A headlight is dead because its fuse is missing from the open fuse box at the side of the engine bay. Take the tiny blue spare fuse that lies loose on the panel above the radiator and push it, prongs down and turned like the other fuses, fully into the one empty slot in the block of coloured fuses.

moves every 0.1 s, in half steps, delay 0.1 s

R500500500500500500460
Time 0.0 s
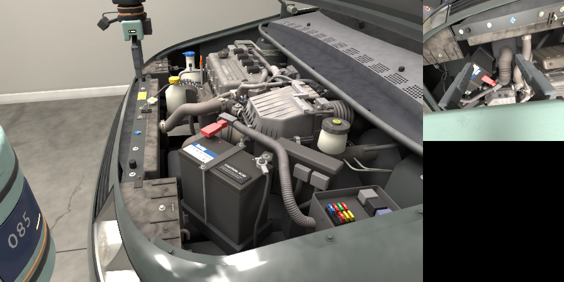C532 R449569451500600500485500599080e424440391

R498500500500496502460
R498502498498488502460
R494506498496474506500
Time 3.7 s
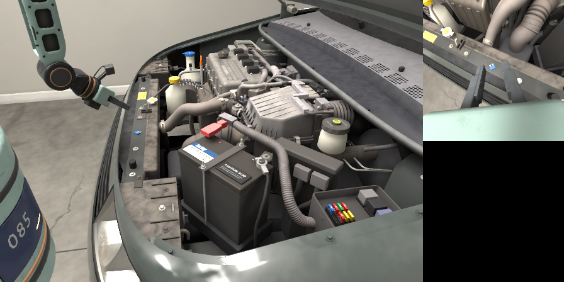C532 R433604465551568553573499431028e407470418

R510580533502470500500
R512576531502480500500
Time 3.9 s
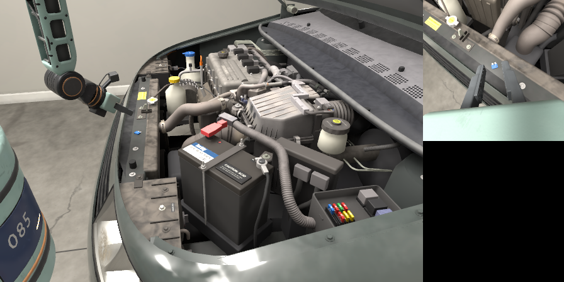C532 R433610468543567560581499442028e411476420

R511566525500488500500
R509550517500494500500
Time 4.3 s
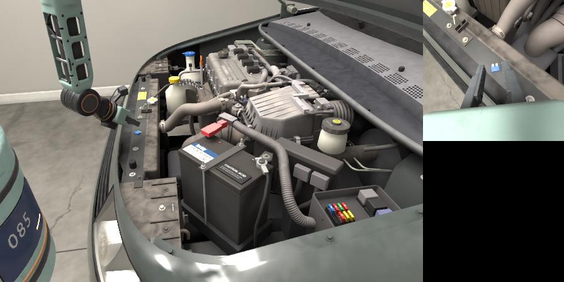C532 R435622472538567564586499450028e416488422

hold
hold
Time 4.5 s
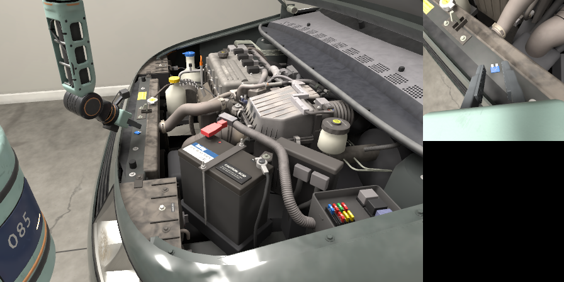C532 R435624473537567564587499450028e417490423

hold
hold
R502506504496500502500
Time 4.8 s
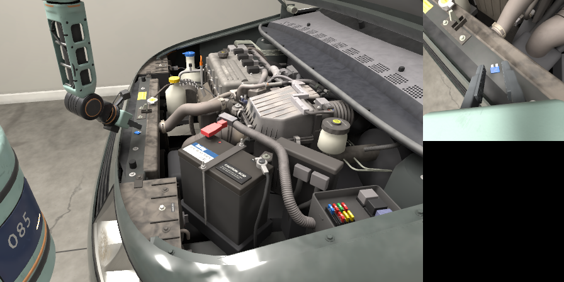C532 R435625473537567564587499450028e417490423

R504512508492500506500
R505522510492500506500
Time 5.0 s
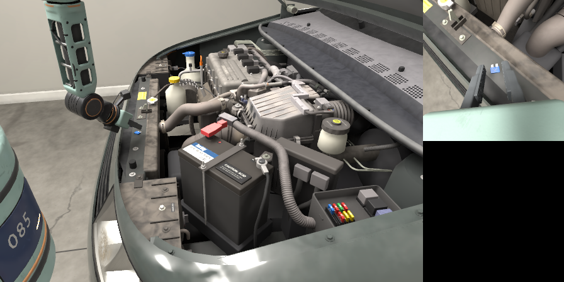C532 R435625473537568563587499450028e417490423

R506528508494500504500
R502528504
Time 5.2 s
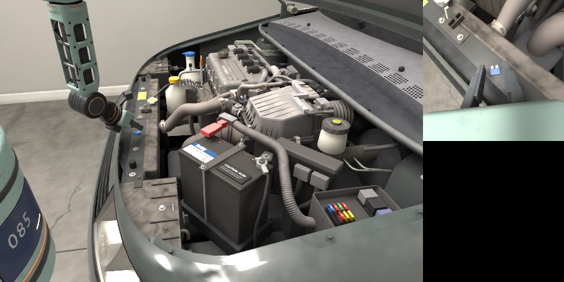C532 R436626474536570562586500450028e418491423

R502524502
R500516500
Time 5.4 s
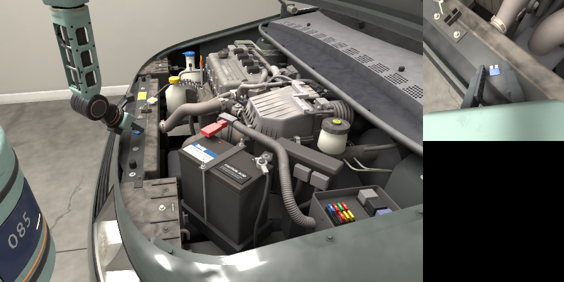C532 R436629475536571561587500450028e418493423

R500510500500500500488
R500506500
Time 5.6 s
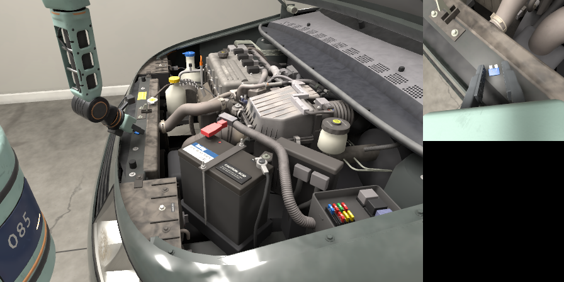C532 R436631475536571561587499450028e418495423

R500506498
hold
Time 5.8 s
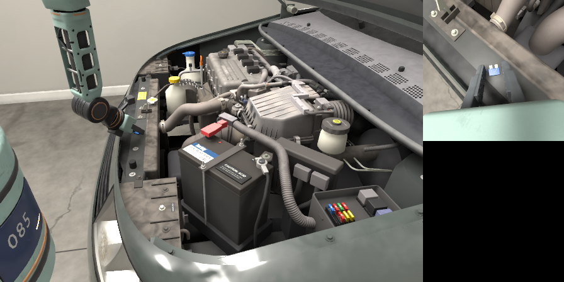C532 R436631475536571561587500450027e418495423

hold
hold
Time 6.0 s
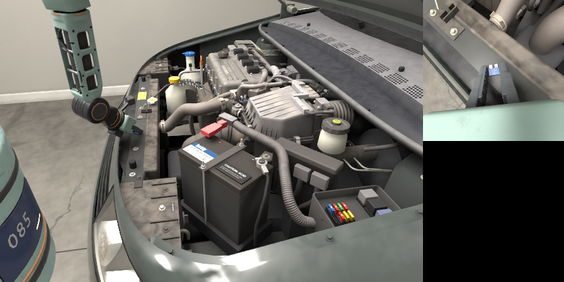C532 R436631475536571561586499450018e418495424

R500490500
R500476500498500500497
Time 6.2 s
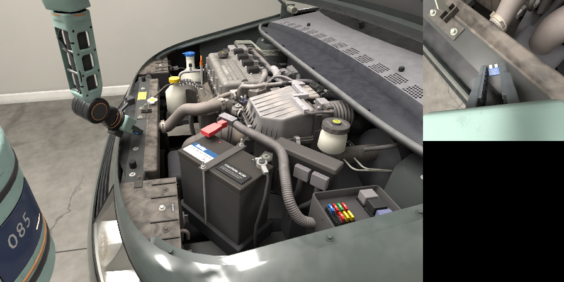C532 R436631475536571561587499450018e418495424

R500444500500504500500e484446493
R501422490500510500500
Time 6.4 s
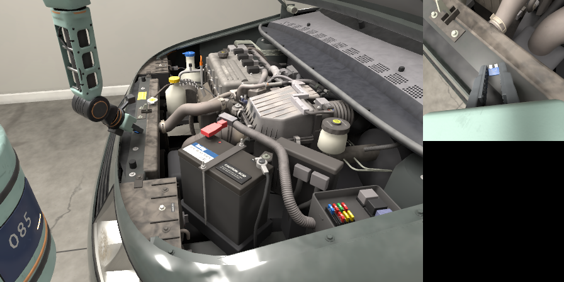C532 R436629475536571560586499450018e418494423

R510422459500526500500
R519442419500542500500
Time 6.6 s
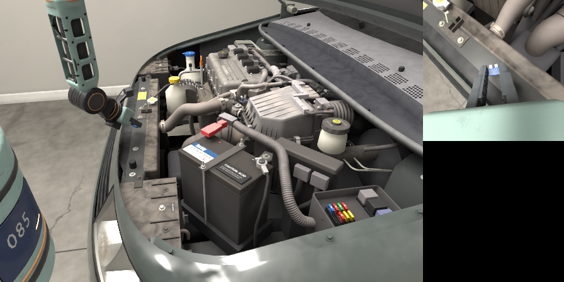C532 R436622474538571559585500447018e416488422

R525470385500556500500
R528494367500562500500
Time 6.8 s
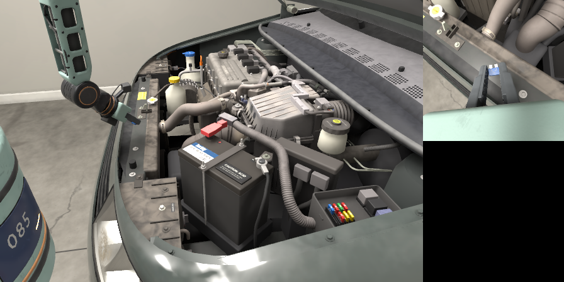C532 R438618467545571554577500437018e415482421

R530512359500564498500e492510506
R530518359500562498500e500520506
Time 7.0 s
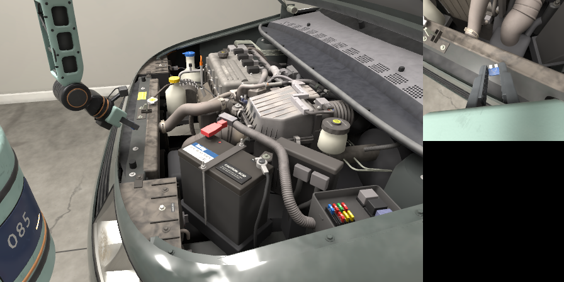C532 R440618456553571545565500424018e414480421

R527520369500558498500e504524506
R525520383500554498500e512524505
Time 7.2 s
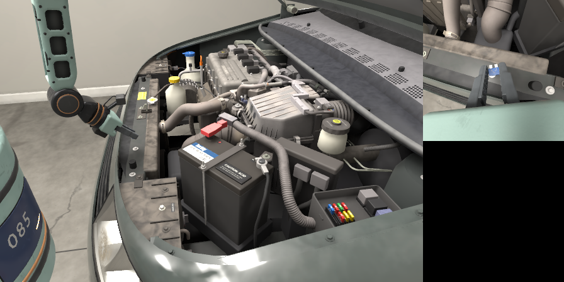C532 R443619444561571535550500413018e413482421

R520518403500546500500e510522505
R514514423500536500500e510518503
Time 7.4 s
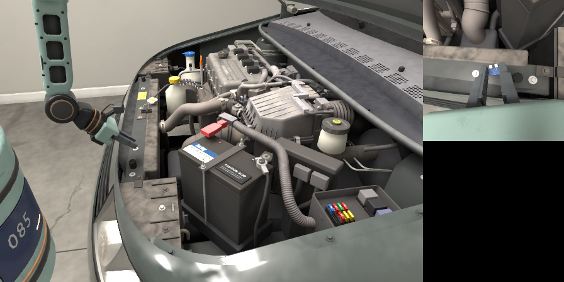C532 R445621434566571526536500407018e414484422

R511510445500526500500e506514502
R506506462500516500500e508510500
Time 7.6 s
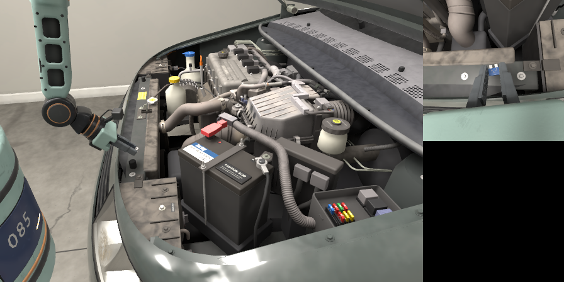C532 R446622428568571519527500404018e415485422

R503502482500510500500
hold
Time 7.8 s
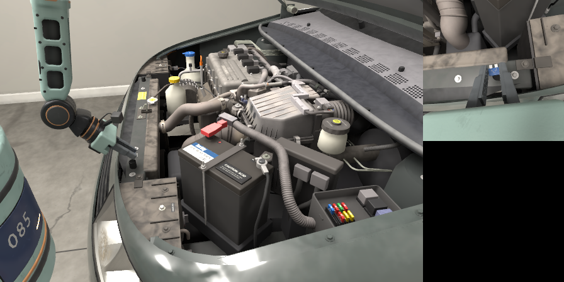C532 R446623425569571516522500403018e416486422

R500500498
hold
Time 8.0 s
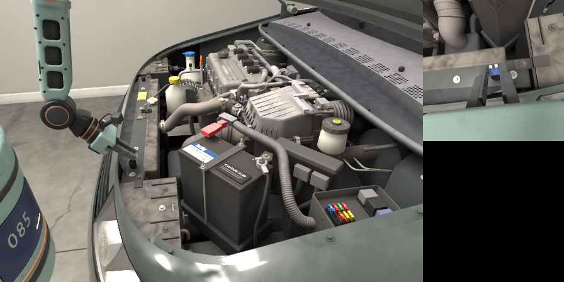C532 R447623425569571515521500402018e416486422

hold
R498500500502498498500
R494504500506498498500
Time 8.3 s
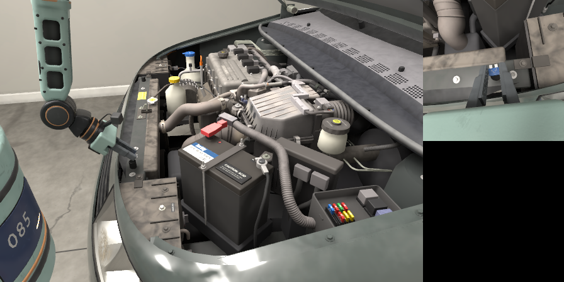C532 R447623425569571515521500402018e416486422

R490508499510498499500
R490514497510498499500
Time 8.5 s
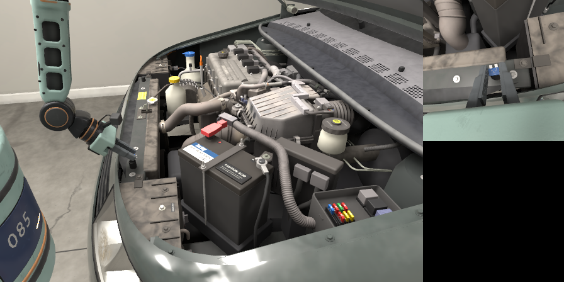C532 R446623425569570517522502402018e416487422

R492514498508498498500
R496514498506498498500
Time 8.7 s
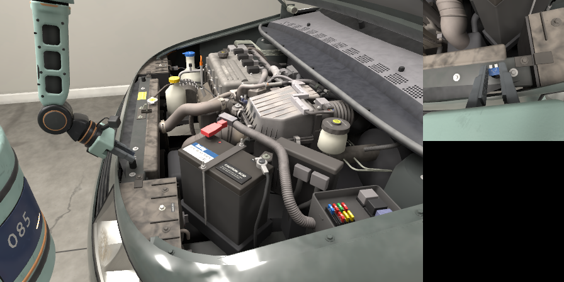C532 R445624424569569519522505403018e416489423

R498510500
hold
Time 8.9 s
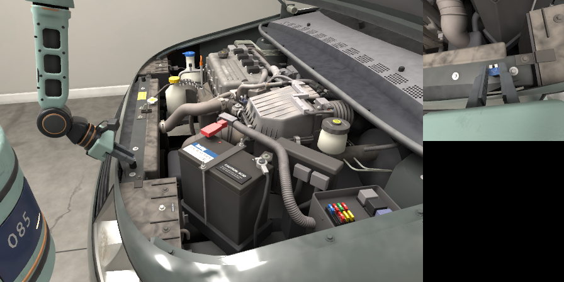C532 R445625424570569520523506403018e416491423

hold
R500504500
